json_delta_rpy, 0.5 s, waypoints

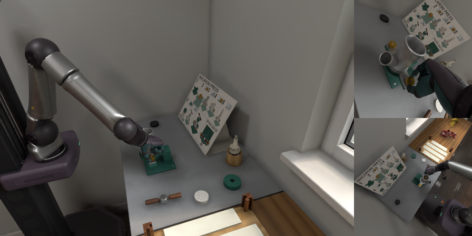R 474 -155 101, 0 -1 -100, 81 58 0, 11, tips 15 28 125, 17 64 125, 6 44 72, -10 41 64, -22 40 58. Base. Camera 403 -882 700, 22 84 -50, 96 -28 -5

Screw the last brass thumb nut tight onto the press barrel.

{"arm": {"position": {"x": -0.3, "y": 0.7, "z": 0.6}, "grip": 0.19, "thumb": {"thumb_x": -9.8, "thumb_y": -3.9, "thumb_z": 0.0}, "index": {"index_x": 8.5, "index_y": 3.2, "index_z": 0.1}, "middle": {"middle_x": 0.0, "middle_y": -0.1, "middle_z": -0.9}, "little": {"little_x": 0.2, "little_y": 0.0, "little_z": 0.1}}, "base": {"forward": -0.1, "left": 0.1, "turn_left": 0.0}}
